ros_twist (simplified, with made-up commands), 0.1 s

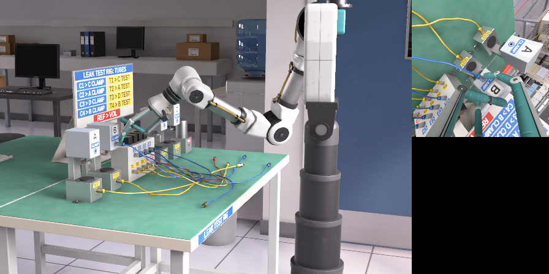R 646 -83 176, 73 7 -68, 68 6 73, 55, tips 0 53 154, 18 5 201, -29 10 200. Base. Camera -22 1854 562, 19 -96 -18, -98 -20 0

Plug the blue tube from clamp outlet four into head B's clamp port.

twist: {linear: {x: 0.000, y: 0.000, z: 0.000}, angular: {x: 0.00, y: 0.00, z: 0.00}}
gripper: {position: 0.050}
thumb: {thumb_x: 0.000, thumb_y: 0.000, thumb_z: 0.000}
index: {index_x: 0.000, index_y: 0.012, index_z: -0.005}
middle: {middle_x: 0.016, middle_y: 0.001, middle_z: 0.001}
cmd_vel: {linear: {x: 0.000, y: 0.000}, angular: {z: 0.00}}
